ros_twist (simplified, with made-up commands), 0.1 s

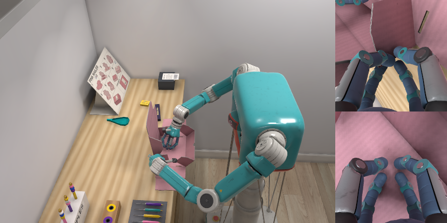R 468 -114 872, 38 37 -85, 8 -93 -37, 19, tips 0 -15 124, 15 0 124, 0 17 125, -18 0 124. L 525 18 909, 17 -76 -63, -77 29 -56, 17, tips 0 14 124, 2 0 116, 0 -16 124, -15 0 123. Base. Camera 366 1164 2196, 5 -77 -64, -100 -3 -5

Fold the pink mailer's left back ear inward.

right_twist: {linear: {x: 0.000, y: 0.000, z: 0.000}, angular: {x: 0.00, y: 0.00, z: 0.00}}
right_gripper: {position: 0.032}
right_thumb: {thumb_x: 0.000, thumb_y: 0.000, thumb_z: 0.000}
right_index: {index_x: 0.000, index_y: 0.000, index_z: 0.000}
right_middle: {middle_x: 0.000, middle_y: 0.000, middle_z: 0.000}
right_ring: {ring_x: 0.000, ring_y: 0.000, ring_z: 0.000}
left_twist: {linear: {x: 0.040, y: -0.104, z: -0.073}, angular: {x: 0.06, y: 0.07, z: 0.37}}
left_gripper: {position: 0.015}
left_thumb: {thumb_x: 0.000, thumb_y: 0.000, thumb_z: 0.000}
left_index: {index_x: 0.028, index_y: 0.000, index_z: -0.004}
left_middle: {middle_x: 0.000, middle_y: 0.000, middle_z: 0.000}
left_ring: {ring_x: 0.000, ring_y: 0.000, ring_z: 0.000}
cmd_vel: {linear: {x: 0.000, y: 0.000}, angular: {z: 0.00}}
